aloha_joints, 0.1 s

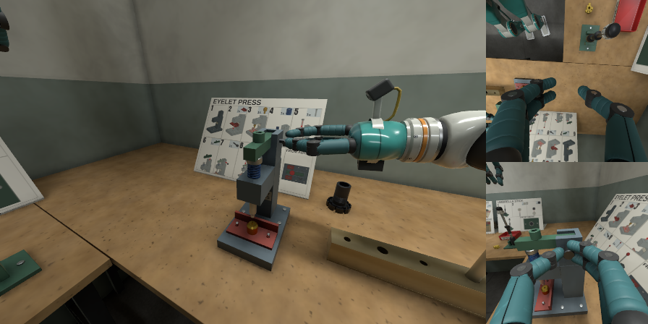R joints 53 59 -48 110 135 -18 15, 497 -19 200, 30 95 -14, 95 -30 0, 6, tips 0 -13 145, 12 8 146, -12 13 146. L joints 88 107 -43 128 118 -98 -55, 337 328 338, 1 -2 -100, 25 97 -1, 33, tips 0 25 145, 12 -24 147, -12 -25 147. Torso joints 432. Base. Head 11 23. Camera 194 18 281, 90 17 -39, 19 -98 0
[1.541, 1.864, -0.745, 2.230, 2.067, -1.704, -0.957, 0.26, 0.000, 0.025, 0.145, 0.012, -0.024, 0.147, -0.012, -0.025, 0.147, 0.925, 1.024, -0.832, 1.913, 2.363, -0.310, 0.267, 0.05, 0.000, -0.013, 0.145, 0.012, 0.008, 0.146, -0.012, 0.013, 0.146, 0.432, 0.000, 0.000, 0.000, 0.191, 0.401]

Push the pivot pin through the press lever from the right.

[1.541, 1.865, -0.745, 2.229, 2.067, -1.704, -0.958, 0.26, 0.000, 0.026, 0.145, 0.012, -0.024, 0.146, -0.012, -0.025, 0.147, 0.941, 1.017, -0.848, 1.909, 2.355, -0.298, 0.278, 0.00, 0.000, -0.001, 0.140, 0.012, 0.006, 0.145, -0.012, -0.001, 0.140, 0.432, 0.000, 0.000, 0.000, 0.191, 0.401]
